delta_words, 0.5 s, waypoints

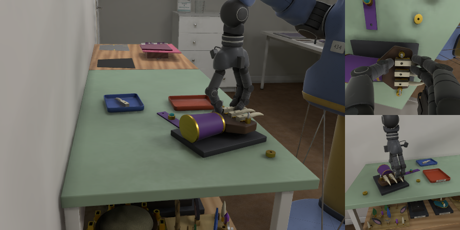R 174 322 977, 2 100 2, 86 -3 50, 43, tips 0 -34 177, 15 32 178, -15 32 178. Camera 1225, 1 34 94, 100 -3 0

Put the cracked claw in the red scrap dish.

R right 0 tipaway 0 close 22t500507499i500495499m500493499
